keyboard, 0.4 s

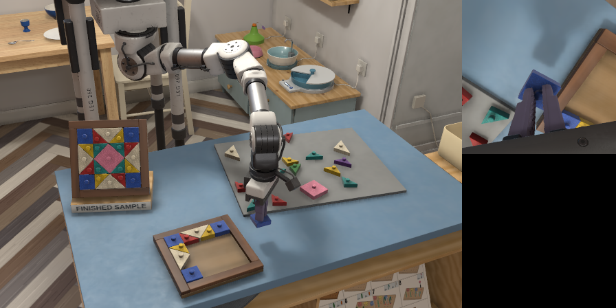R 87 852 1036, 0 100 1, -41 1 -91, 11. Base. Camera 936, 1 54 84, 100 -1 0

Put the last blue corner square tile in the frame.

> a43 f5 s77 q1 x11
